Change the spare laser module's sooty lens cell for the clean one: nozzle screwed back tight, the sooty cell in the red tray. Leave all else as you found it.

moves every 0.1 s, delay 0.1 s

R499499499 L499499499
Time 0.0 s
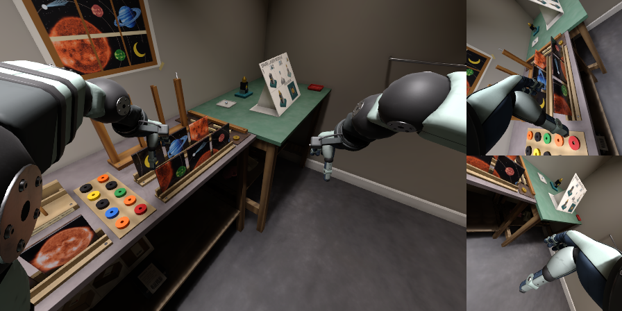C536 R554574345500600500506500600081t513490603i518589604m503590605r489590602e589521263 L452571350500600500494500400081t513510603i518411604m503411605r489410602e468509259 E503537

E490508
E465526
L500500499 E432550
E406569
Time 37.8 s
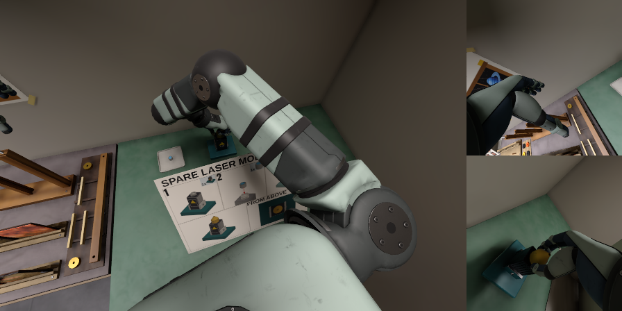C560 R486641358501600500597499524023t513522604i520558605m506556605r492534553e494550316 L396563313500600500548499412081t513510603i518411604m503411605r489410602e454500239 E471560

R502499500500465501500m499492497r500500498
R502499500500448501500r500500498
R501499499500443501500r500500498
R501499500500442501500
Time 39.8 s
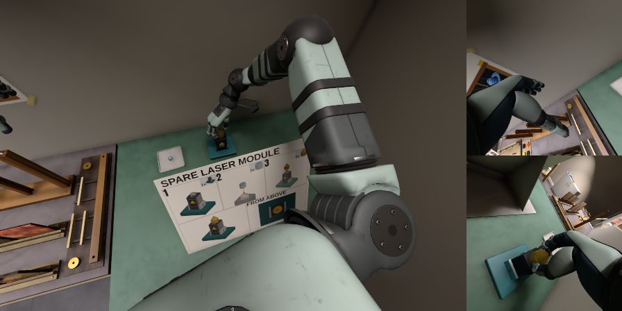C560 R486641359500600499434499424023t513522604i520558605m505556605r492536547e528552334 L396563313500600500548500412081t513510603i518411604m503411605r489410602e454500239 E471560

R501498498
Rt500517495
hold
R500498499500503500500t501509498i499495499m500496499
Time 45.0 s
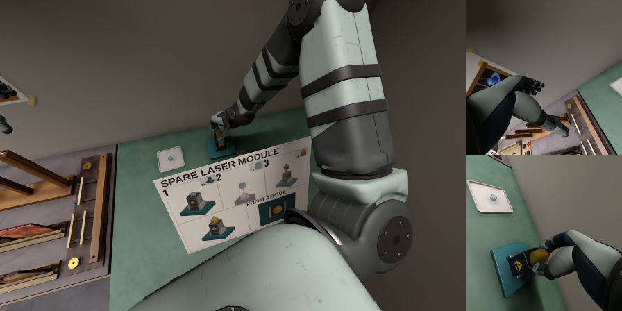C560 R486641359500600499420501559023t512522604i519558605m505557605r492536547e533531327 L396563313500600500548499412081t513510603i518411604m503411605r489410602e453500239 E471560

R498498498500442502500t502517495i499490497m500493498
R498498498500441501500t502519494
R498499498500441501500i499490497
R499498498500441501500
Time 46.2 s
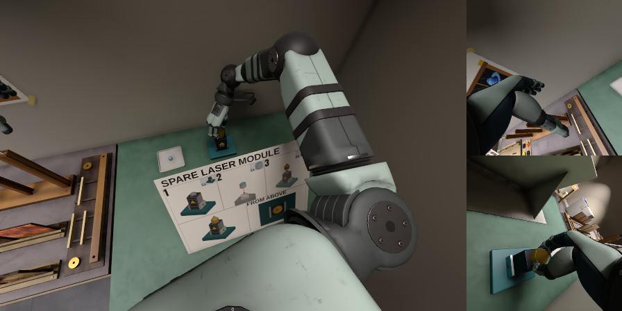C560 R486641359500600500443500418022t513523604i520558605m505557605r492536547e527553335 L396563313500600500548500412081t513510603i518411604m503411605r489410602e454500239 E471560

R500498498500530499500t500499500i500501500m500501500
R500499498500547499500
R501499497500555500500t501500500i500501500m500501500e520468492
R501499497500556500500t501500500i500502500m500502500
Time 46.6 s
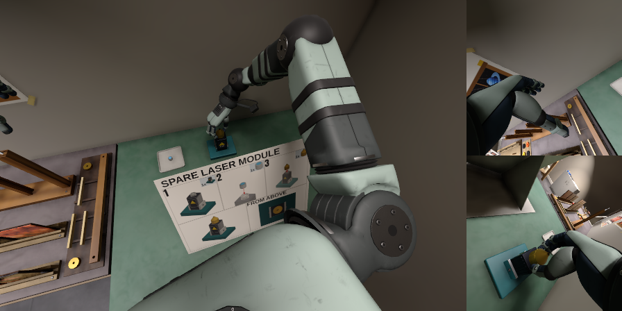C560 R486641359500600499409500458026t512520604i520560605m505558605r492536547e533541332 L396563313500600499548499412081t513510603i518411604m503411605r489410602e454500239 E471560

R500498497500556499500t501496500i500505500m500505500
R499499498501556499500t501495500i500504500m500505500r500499504
R499499499501554499500t500496500i500502500r500498505
R500499499501553499500r500498506
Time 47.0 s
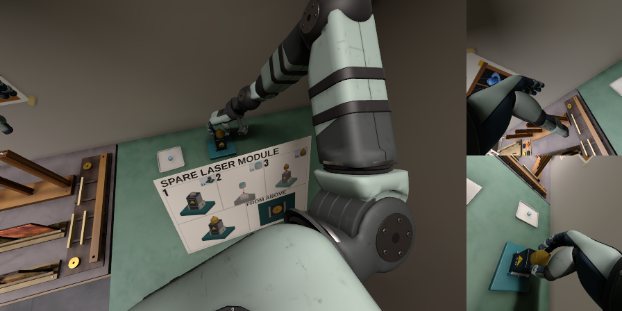C560 R486641359500600499408500540035t513516604i520564605m505563605r492535549e534532328 L396563313500600500548500412081t513510603i518411604m503411605r489410602e453500239 E471560

R500499499501550499500r500499505
R500499499501547499500
R500499499501546499500
R500499499501547499500
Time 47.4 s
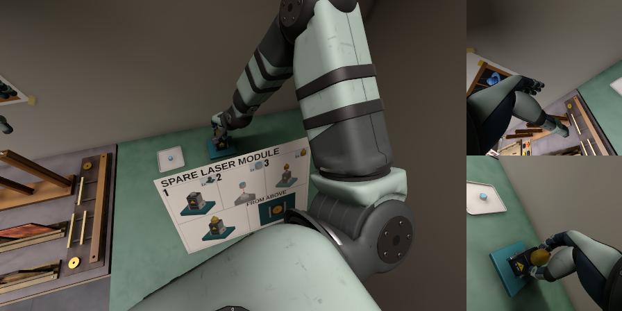C560 R486641359500600500458500591036t513515604i520564605m505564605r492534555e519528321 L396564313500600500548499412081t513510603i518411604m503411605r489410602e453500239 E471560

R499499500501548499500
R499500500501551499500
R500500499501555499500
R500500499501557499500
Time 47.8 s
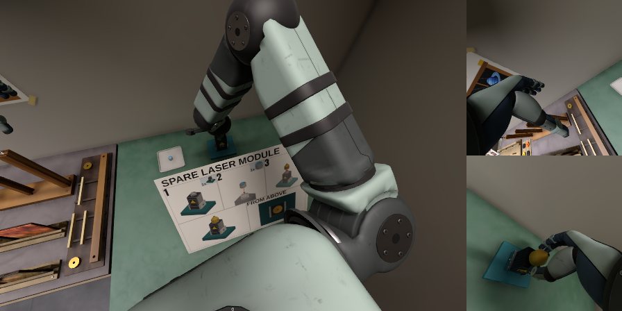C560 R487641359500600500529500596036t513515604i520564605m505564605r492534555e503534316 L396564313500600500548500412081t513510603i518411604m503411605r489410602e454500239 E471560

R500500499500558500500
R500500498500557500500
R500500498500553499500
R500500497500533500500
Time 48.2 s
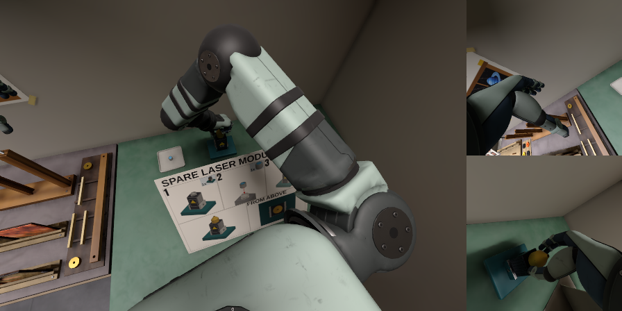C560 R487641358500600501591500542036t513515604i520564605m505564605r492534555e495547316 L396564313500600500548500412081t513510603i518411604m503411605r489410602e454500239 E471560

R500500498500512500500
hold
hold
Rt500502500i500498500m500498500
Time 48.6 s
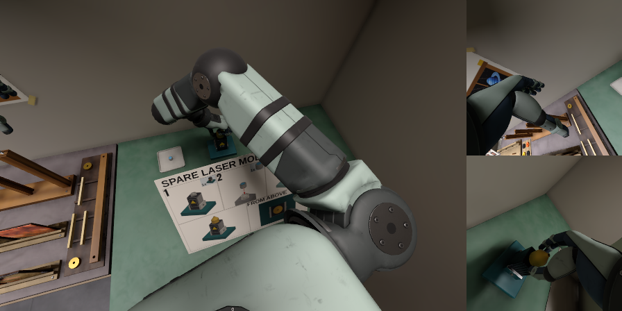C560 R486641358500600501597499523036t513515604i520564605m505564605r492534555e494550316 L396564313500600500548500412081t513510603i518411604m503411605r489410602e454500239 E471560

Rt500505500i500495500m500495500
Ri500495500
Rt499504500i500495500m500495500
Rt499500500i500499500m500499500
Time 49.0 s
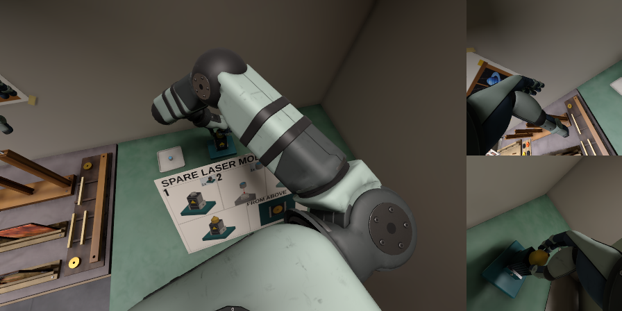C560 R486641358501600501597499523028t513519604i520559605m505559605r492534555e494550316 L396564313500600500548499412081t513510603i518411604m503411605r489410602e454500239 E471560

Rt500506499i500498499m500498499
Rt501513497i499494499m500495498r500500498
Rt502519495i499491498m500492497
R501499499500496500500r500500497
R502499500500476500500t502519494i499489497m500491497
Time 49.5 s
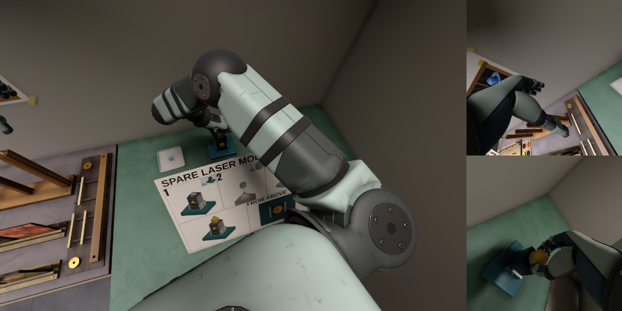C560 R486641358501600500597499524023t512521604i520557605m505556604r492534553e494549316 L396564313500600500548499412081t513510603i518411604m503411605r489410602e454500239 E471560

R502499500500455501500r500500498
R502499500500444501500r500500498
R501499500499443501500r500500498e521472501
R500499500499442501500
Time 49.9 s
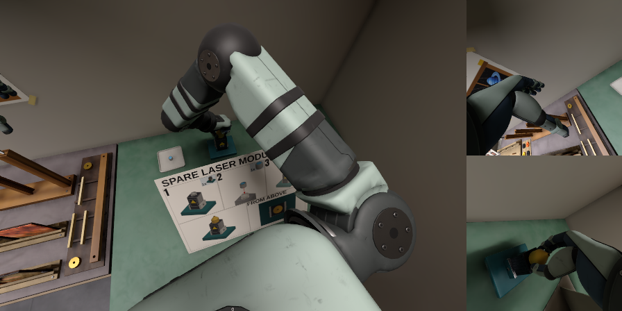C560 R486641359500600501562499579022t513522604i521557605m505556604r492534551e501536316 L396563313500600500548500412081t513510603i518411604m503411605r489410602e454500239 E471560

R500499500499443501500t502518495r500500498
R500499499500448501500t502517495i498490497m500493498
R499499498500452501500t501516496i498491498m500494498r500501498
R499499498499453501500t501513496i498492498
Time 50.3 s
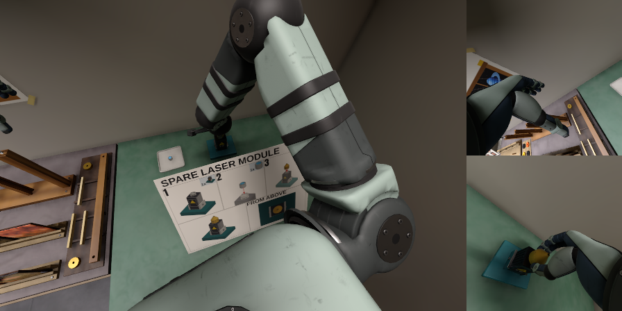C560 R486640359500600500486500599022t513522604i520557605m505556605r492534549e515529320 L396563313500600500548499412081t513510603i518411604m503411605r489410602e453500239 E471560

R499499498499454501500t501512497i499493498m500495498
R499499498499453501500t501510498r500501499
R499499498499448501500t501512497i499491498m500494498
R498499498499444502500t501517495i499489497m500492497
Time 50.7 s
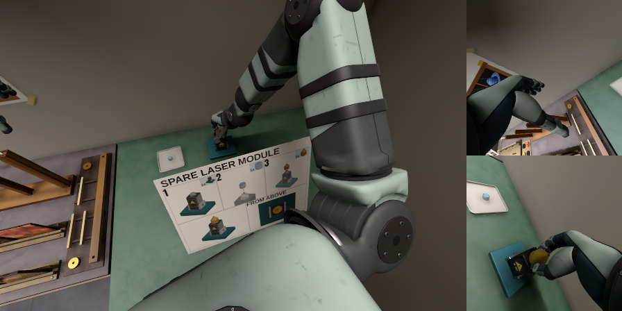C560 R486640359500600500426500567023t513521604i520558605m505557605r492535547e533530326 L396563313500600500548499412081t513510603i518411604m503411605r489410602e453500239 E471560

R498499498500442502500t502518494m500491497r500501500
R499499498500442501500t502519494
R499498498500442501500
R499498497500442501500t502517495
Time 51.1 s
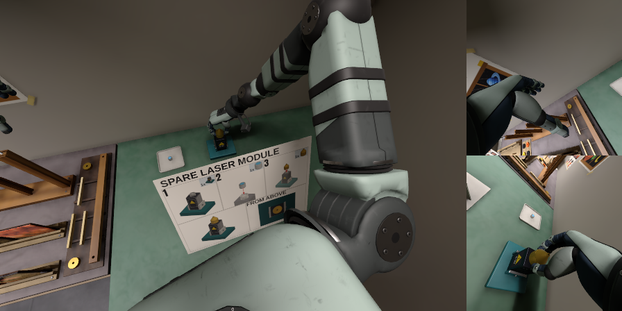C560 R486640359500600500401500489022t512522604i520557605m505556605r492536547e534539331 L396563313500600500548499412081t513510603i518411604m503411605r489410602e453500239 E471560

R500498498500442501500
R501499498500446500500t502515496i499491498m500494498
R501499498500466500500t502513496i499493498m500495498
Rt502512497
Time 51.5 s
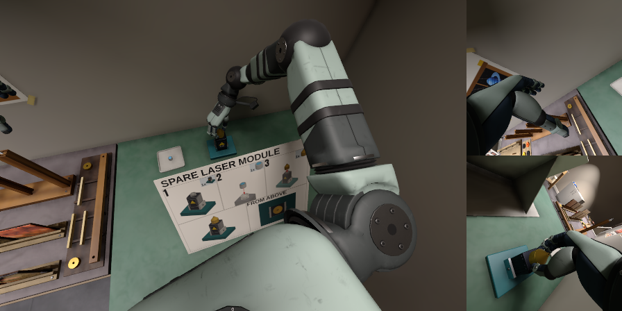C560 R486640359500600500440500420023t513522604i521557605m505556605r492536547e528552334 L396563313500600500548499412081t513510603i518411604m503411605r489410602e454500239 E471560

Rt501510498m500496499
Rt501513497i498492498m500494498
R502499498500501499500t501512497i499493498m500494498
R501499498500505499500t501504499i500498499m500498499
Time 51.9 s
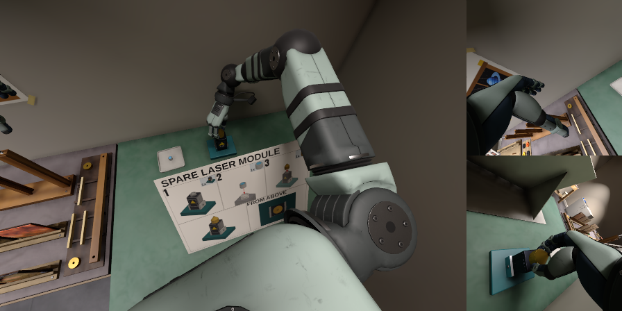C560 R486640359499600500443499418023t513521604i520557605m505556605r492536547e528552335 L396563313500600500548500412081t513510603i518411604m503411605r489410602e454500239 E471560

R501499498500513499500t501500500i501500500m500500499
R501499498500530500500t501499500i500501500m500501500
R501498498500547500500i500501500m500501500
R501498498500556499500t501500500i500502500m500501500
